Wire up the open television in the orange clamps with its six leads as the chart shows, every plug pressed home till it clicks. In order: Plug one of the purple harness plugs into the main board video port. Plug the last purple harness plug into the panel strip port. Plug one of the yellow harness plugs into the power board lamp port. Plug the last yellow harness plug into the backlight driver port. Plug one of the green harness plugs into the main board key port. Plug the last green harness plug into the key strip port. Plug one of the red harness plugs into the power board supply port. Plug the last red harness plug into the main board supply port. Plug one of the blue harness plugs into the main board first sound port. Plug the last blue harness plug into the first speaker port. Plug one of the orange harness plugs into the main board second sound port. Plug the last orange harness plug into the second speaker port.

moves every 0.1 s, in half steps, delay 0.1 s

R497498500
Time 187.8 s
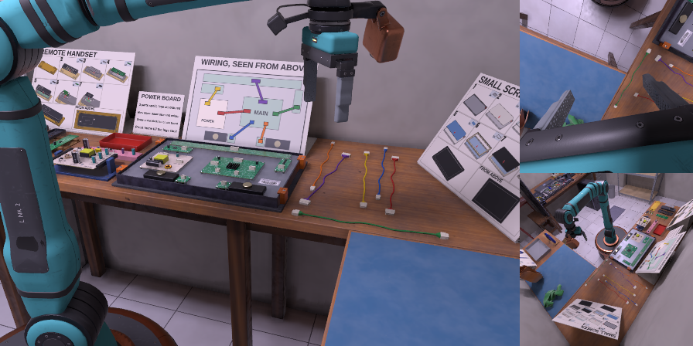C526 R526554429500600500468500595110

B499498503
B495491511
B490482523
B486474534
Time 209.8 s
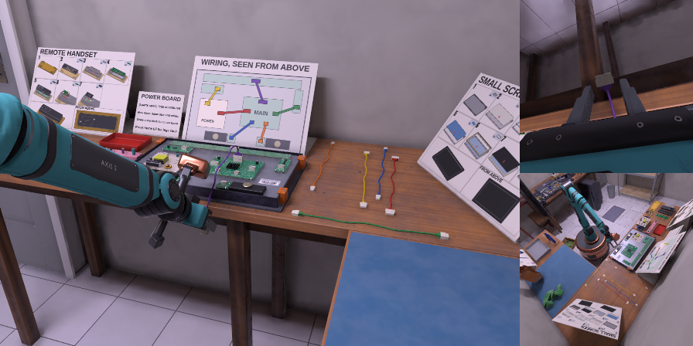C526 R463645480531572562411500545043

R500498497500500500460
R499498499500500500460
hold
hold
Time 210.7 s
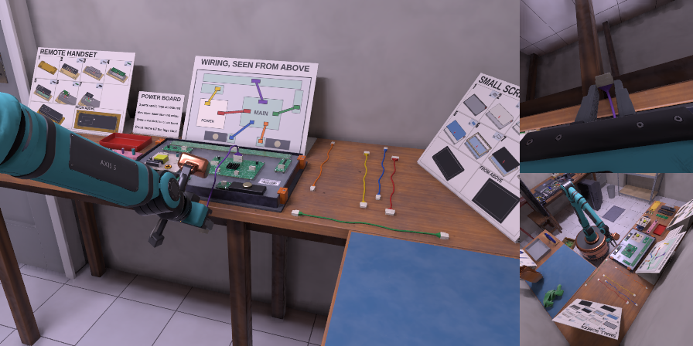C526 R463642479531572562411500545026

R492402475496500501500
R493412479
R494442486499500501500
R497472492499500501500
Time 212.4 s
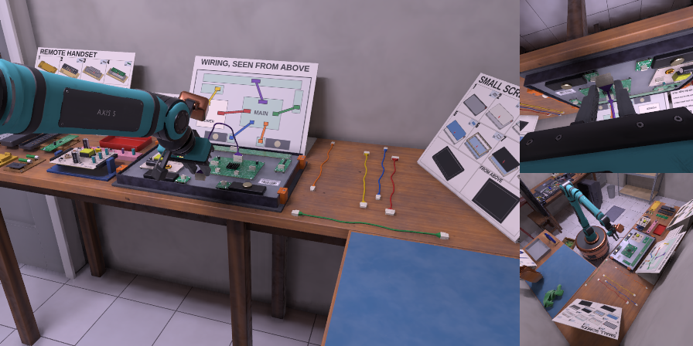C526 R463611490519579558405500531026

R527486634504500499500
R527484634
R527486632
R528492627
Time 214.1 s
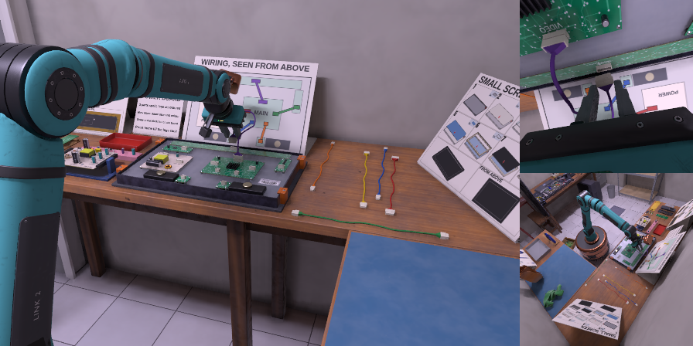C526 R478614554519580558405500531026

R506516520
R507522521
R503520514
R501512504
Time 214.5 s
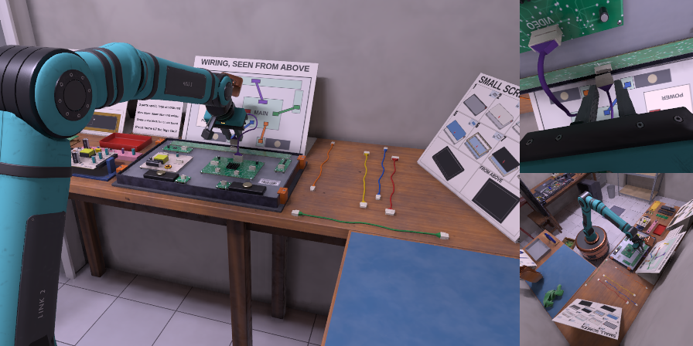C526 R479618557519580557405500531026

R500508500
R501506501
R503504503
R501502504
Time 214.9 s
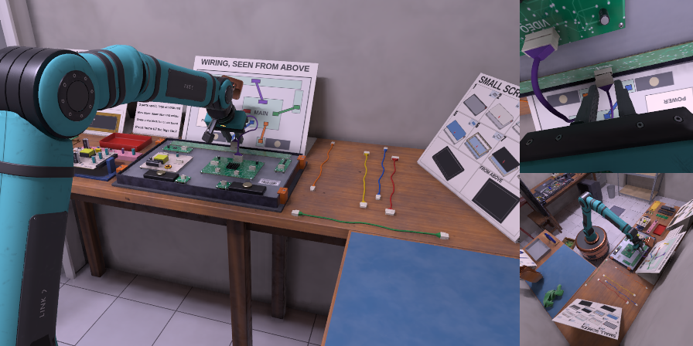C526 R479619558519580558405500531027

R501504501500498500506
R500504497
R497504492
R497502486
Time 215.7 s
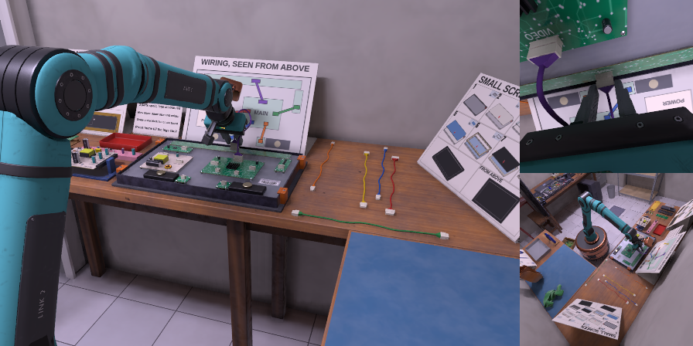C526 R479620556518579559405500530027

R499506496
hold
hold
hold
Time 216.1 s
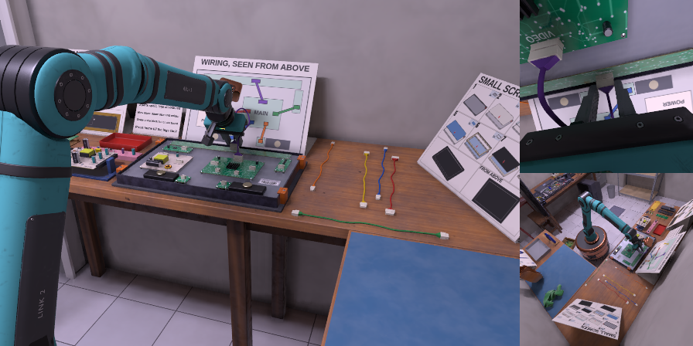C526 R479620556519579558405500530026

hold
R500506497499502501490
R500510497
hold
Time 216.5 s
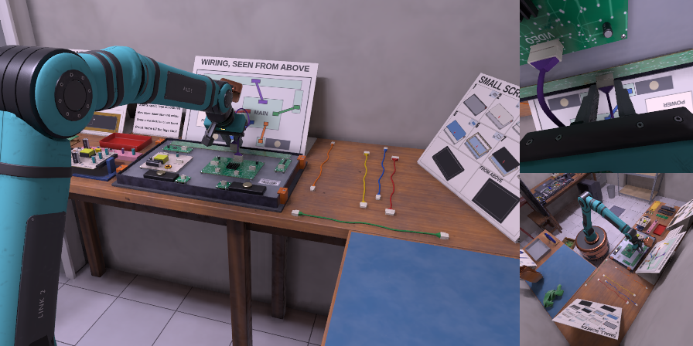C526 R479621556519579558405500531026

hold
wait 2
R500500497
R500496497
R500494497
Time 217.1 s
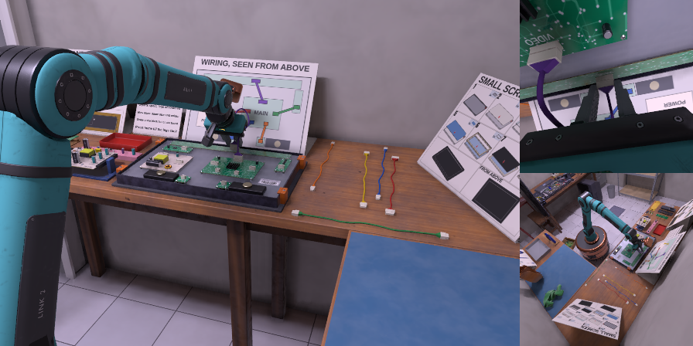C526 R479621556518579558405499531026

hold
hold
R500494497501500499514
R500494497501500499507
hold
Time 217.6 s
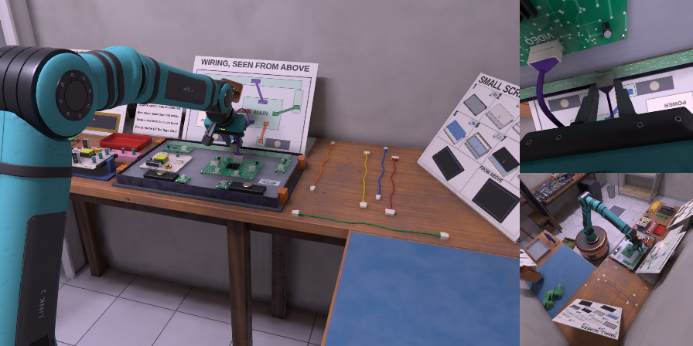C526 R479621556519579558405500531040

hold
R499496496
R497490492
R493482479
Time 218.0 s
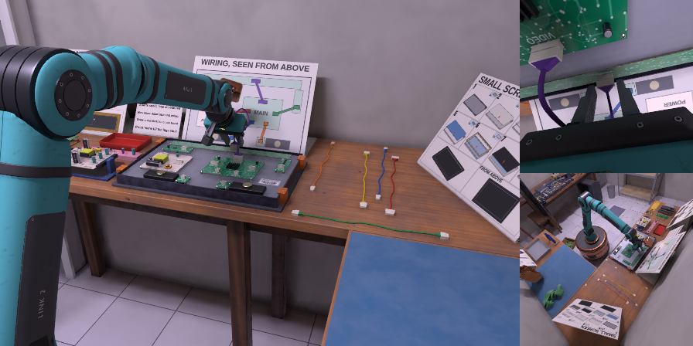C526 R479620555519579558405500531033

R487474462
R482468439499500501500
R475464415497500500500
R468466394496500501500
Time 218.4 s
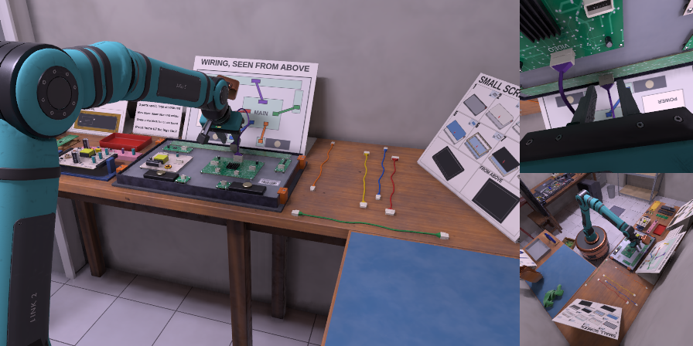C526 R476616548518580558405500531033

R462468377494500503500
R459472368494500503500
R458474364493500501500
R465474366493500501500
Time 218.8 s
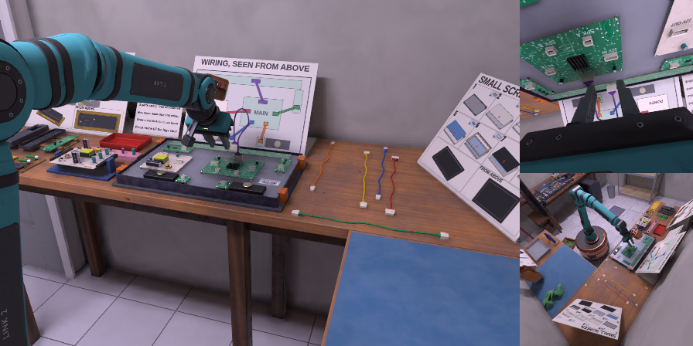C526 R468610523518582555405500531033

R480472367492500503500
R506468376490500504500
R535464385490500504500
R567462402492500503500
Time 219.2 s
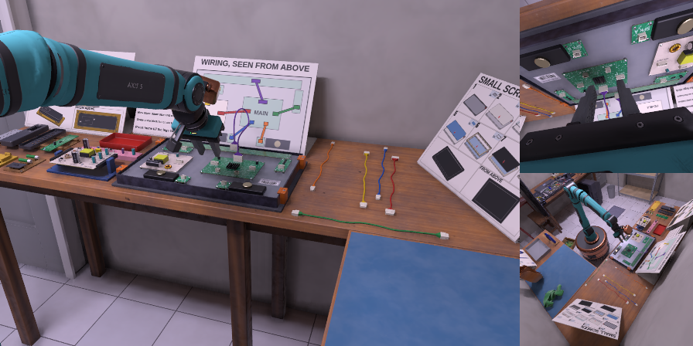C526 R468605501516584551405500531033

R593462421493500501500
R615466442493500501500
R630470458
R639474472497500500500
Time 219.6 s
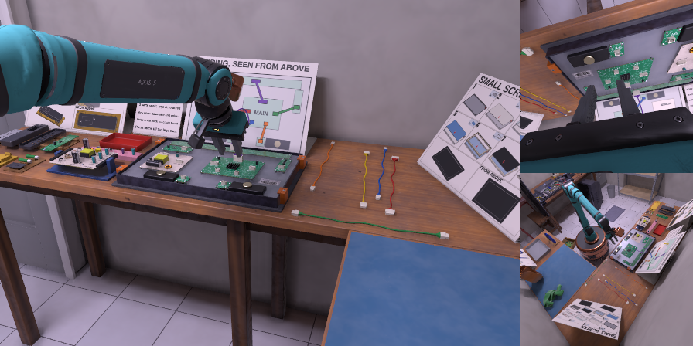C526 R483600489515586548405499531033

R641476480
R640480496
R636484511
R630490534501500499500
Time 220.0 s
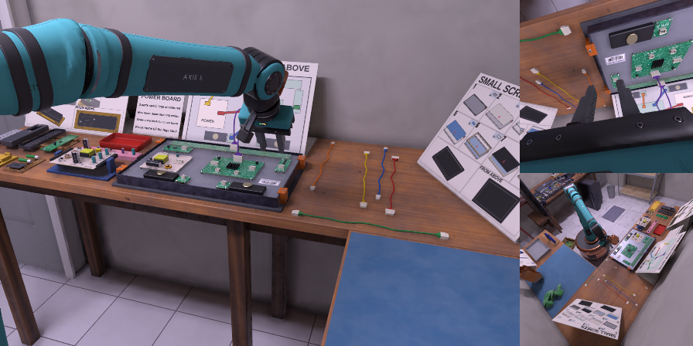C526 R512596487515587548405499530033

R624496554
R622498571503498497500
R619500579503498497500
R617500581503498497500
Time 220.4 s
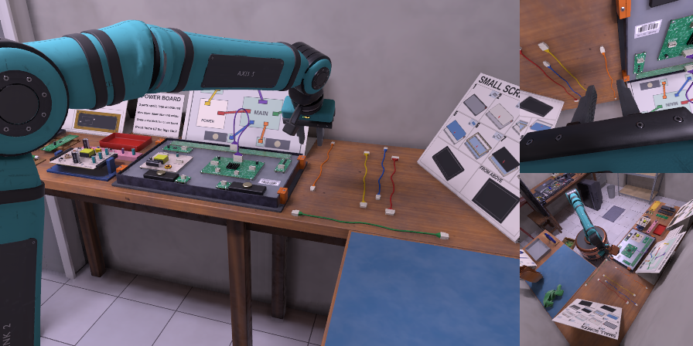C526 R532595497514586549404499529033

R616500582504498499500
R613502582504498499500
R609508586504498499500
R599516593506496497500
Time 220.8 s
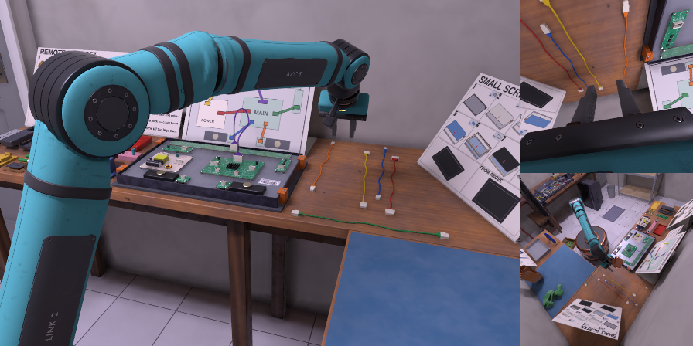C526 R556597513514585550404499528033

R586528600506496497500
R575538606507494496500
R564546609508494497500
R554552608511494497500
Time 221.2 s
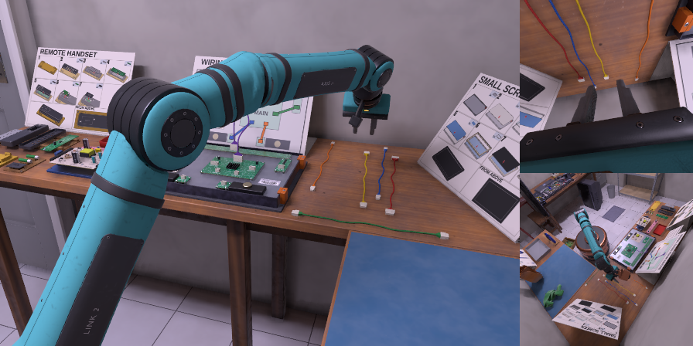C526 R571603532513583554403500524033

R542558602513496496500
R532558589514496494500
R521552575516498496500
R513540555514500497500
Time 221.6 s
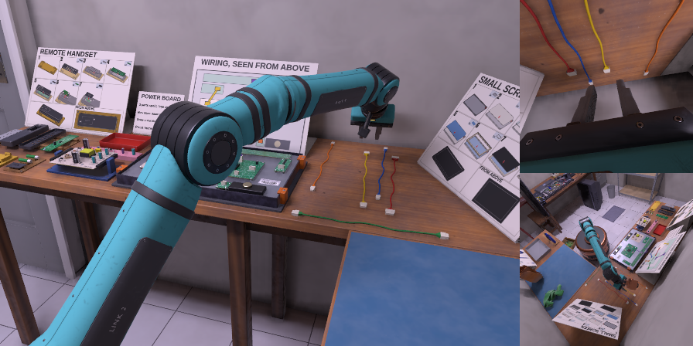C526 R578614549513579560402500522033

R506528537511500497500
R501516521
hold
hold
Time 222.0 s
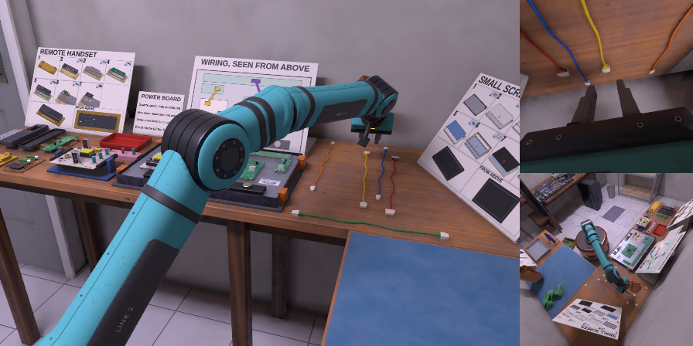C526 R580619554514576564402500522033

hold
hold
hold
R496496501
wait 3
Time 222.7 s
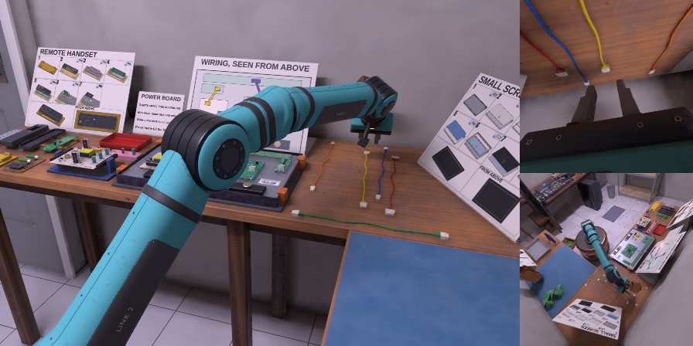C526 R579619555514576564402500522033

R499508507504500499489
R500520517508500497500
R503538528514502497500
R506548534516502496500
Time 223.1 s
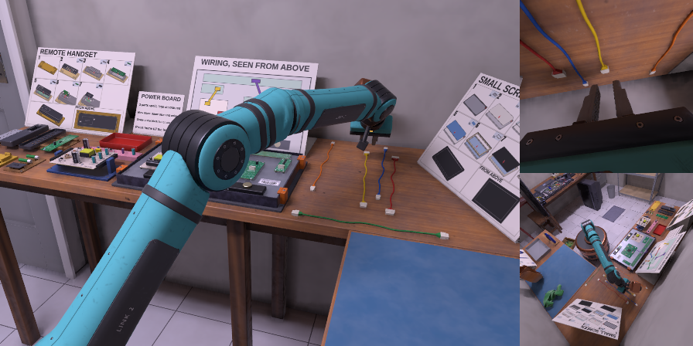C526 R580622557515573567402500522022

R506548531514502497500
R506542525
R504526518504500499500
R501514513
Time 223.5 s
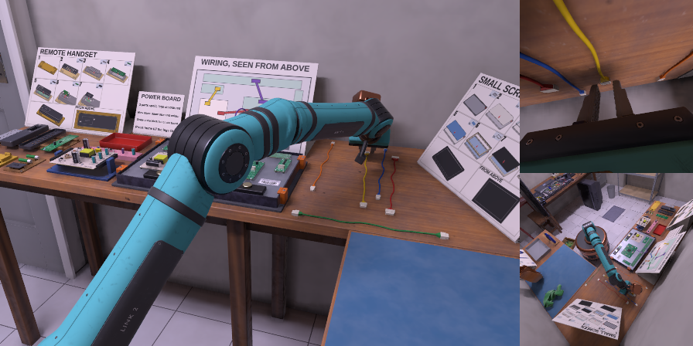C526 R581630562516568571403499523022

R499504507
hold
hold
hold
R499498499500500500478
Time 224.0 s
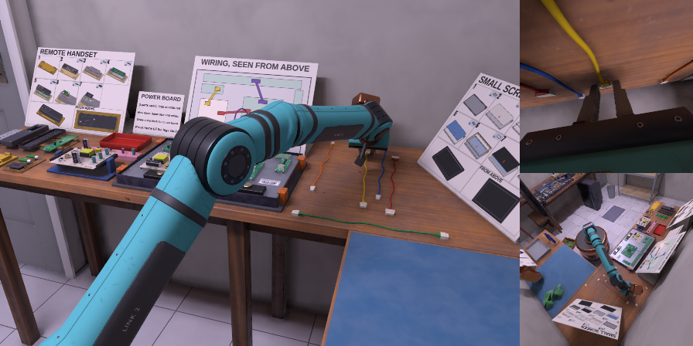C526 R581632564517568572403500523022

hold
hold
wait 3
R497486497
R497470494497500500500
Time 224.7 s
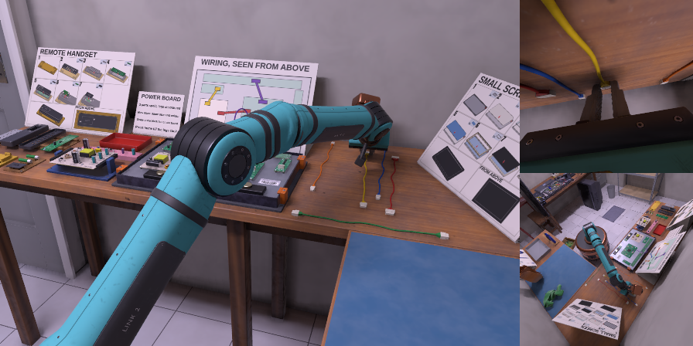C526 R581632564517568571403500523016

R494442489494500500500
R494412483490500501500
R493404482490500501500
R494416483493500501500
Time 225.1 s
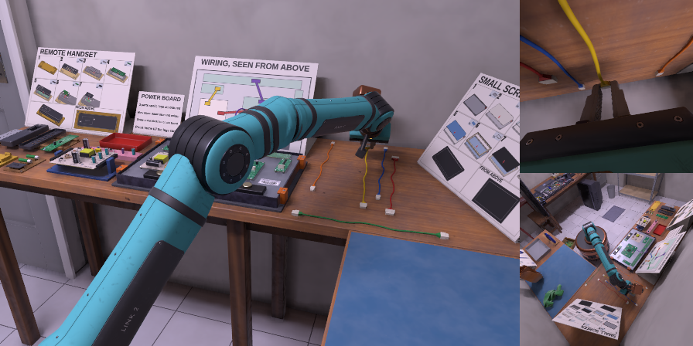C526 R581621562516571569403500523016

R496448487496500501500
R497472494
hold
hold
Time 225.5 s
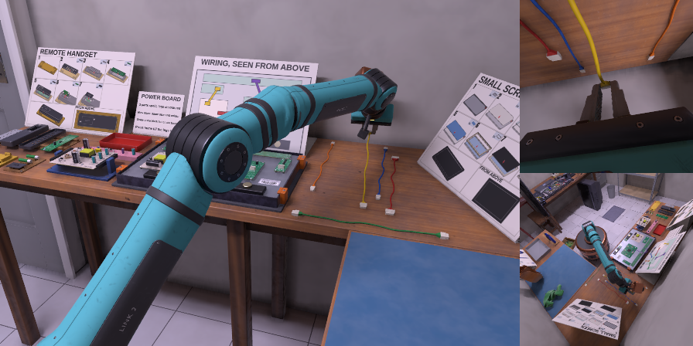C526 R580613560516573567403500523016

hold
hold
R494488489
R492478475497500500500
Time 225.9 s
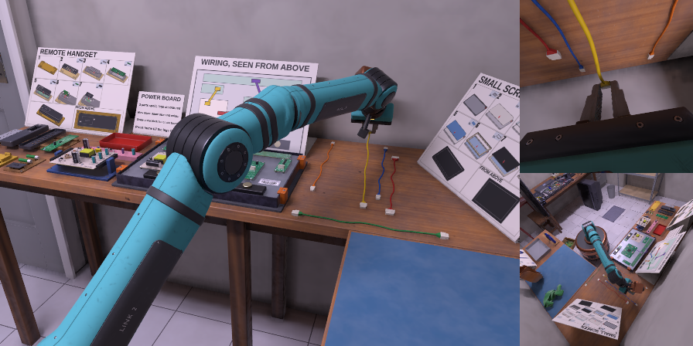C526 R580612560515573567403500523016

R486456452494502500500
R479440434493502501500
R473422414492504503500
R470410400489504503500
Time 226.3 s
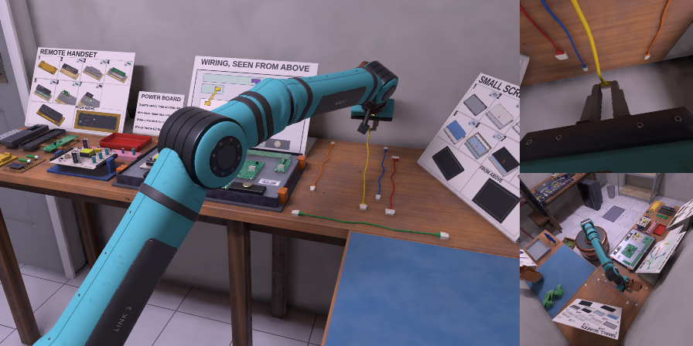C526 R578605551516575565403500524016

R469404392489504503500
R469404390489504503500
R468404391489504503500
R466404390489504503500
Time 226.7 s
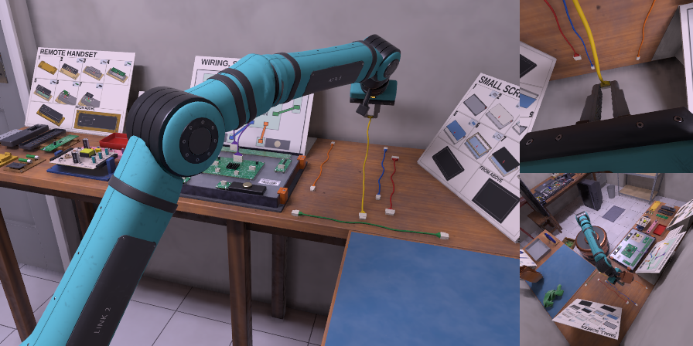C526 R573588532516579559404500526016

R468402391489504503500
R468404391487504504500
R465408394487504504500
R458412398489502503500
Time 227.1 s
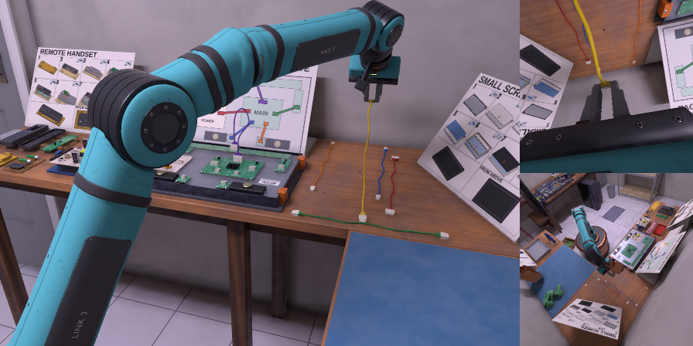C526 R567571512516583553404500529016

R441424412490502501500
R421442429492502503500
R394466453493502501500
R374482470
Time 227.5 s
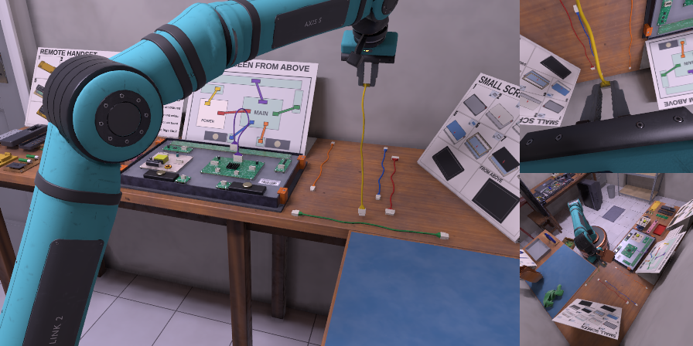C526 R558560498515586549405500530016

R359492480496500501500
R354498484
R353502486496500501500
R352502487
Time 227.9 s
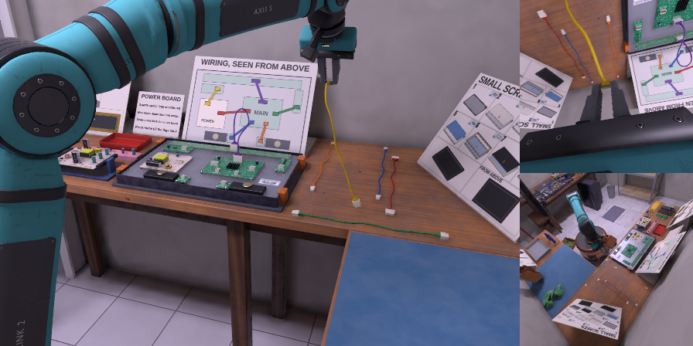C526 R531558494515587546405500531016

R350502489497500503500
R352502487497500503500
R353504489
R354508493496498501500
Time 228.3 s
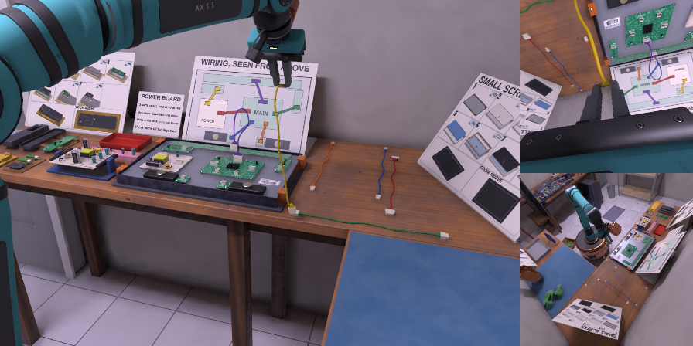C526 R508559492515588545405500531016

R356516500494498503500
R360528510490500504500
R363540518489500506500
R366546527489500506500
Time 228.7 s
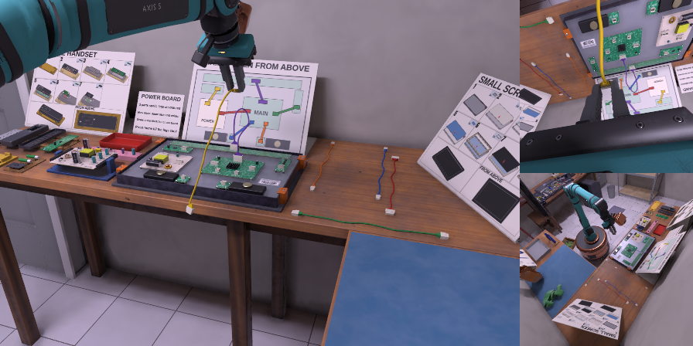C526 R479563493514590541405501531016

R367552531489498506500
R368554532486500506500
R368554532486500506500
R368554532486500506500
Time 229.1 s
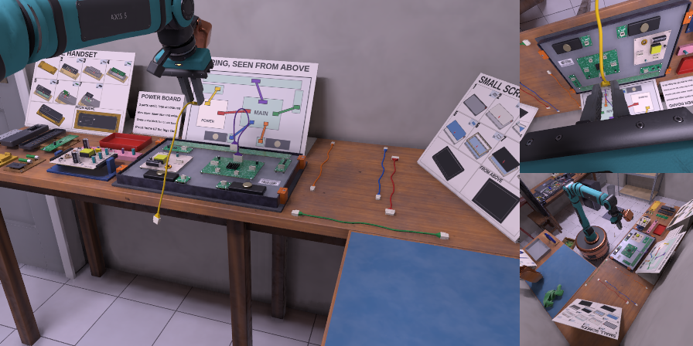C526 R455573498511594533405501531016

R368554532486498506500
R371554532486498506500
R380560535484500507500
R395568539480500508500
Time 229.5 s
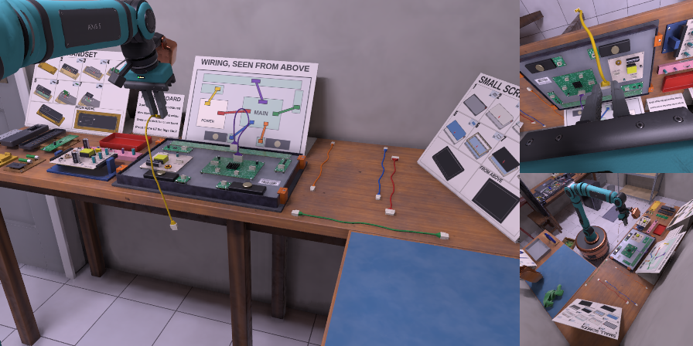C526 R434582504509596526405501530016

R422580547472500511500
R452590557463500514500
R484594566458500514500
R506590576458500514500
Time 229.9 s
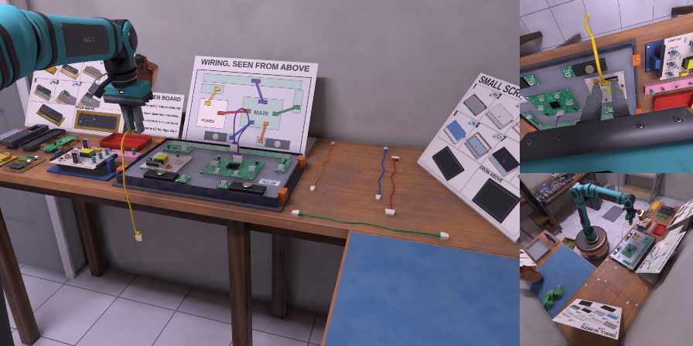C526 R418598514502600506405500531016

R521574583465500513500
R527554589472500511500
R528536585480500506500
R524524575487500504500
